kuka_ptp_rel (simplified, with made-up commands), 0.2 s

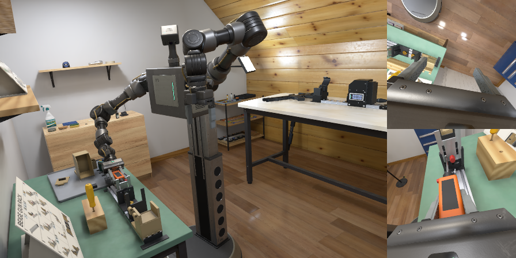R joints 58 37 -106 97 -5 4 -129, 466 -45 930, 15 85 -50, 99 -16 2, 42. L joints -4 123 9 120 -75 30 128, 353 512 1283, 0 0 -100, 0 100 0, 110. Torso joints 899. Base. Camera 990 1221 1527, -62 -74 -27, -74 66 -9

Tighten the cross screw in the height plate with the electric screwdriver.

R: PTP_REL {A1 -0.12, A2 0.82, A3 -0.11, A4 0.56, A5 0.35, A6 -0.01, A7 -0.78}
R: GRIP(31.9)
L: PTP_REL {A1 0.14, A2 0.14, A3 0.23, A4 0.47, A5 0.00, A6 0.08, A7 0.52}
SET_base({forward 0.0, left 0.0, turn_left 0.05})
